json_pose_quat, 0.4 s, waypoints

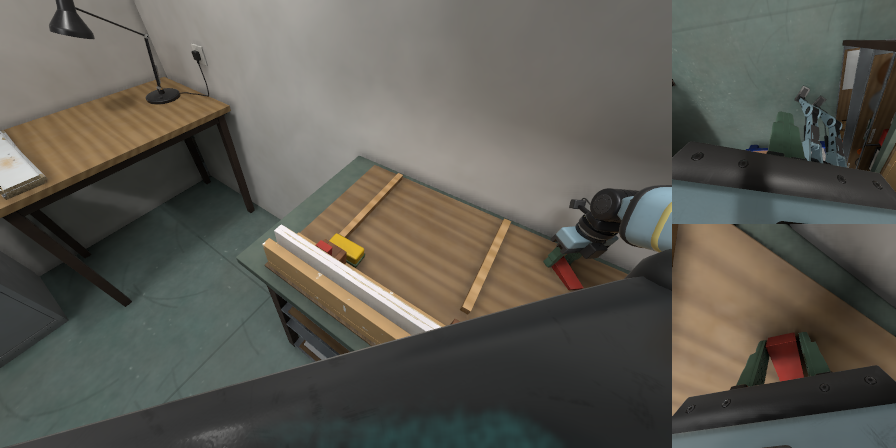R 346 -693 821, 0 0 -100, -15 -99 0, 41. L 286 482 1091, -11 -4 -99, 30 -95 0, 0. Base. Head -14 49. Camera 106 -19 1427, 64 -16 -75, -25 -97 0
{"right": {"position": [0.346, -0.693, 0.821], "rotation": [0.001, -0.997, 0.073, 0.000], "gripper": 0.041}, "left": {"position": [0.286, 0.482, 1.091], "rotation": [0.011, 0.987, 0.152, -0.056], "gripper": 0.000}, "base": [0.000, 0.000, 0.000], "head": [-0.250, 0.851]}

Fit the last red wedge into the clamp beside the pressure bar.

{"right": {"position": [0.346, -0.692, 0.830], "rotation": [0.004, -0.997, 0.072, 0.000], "gripper": 0.032}}
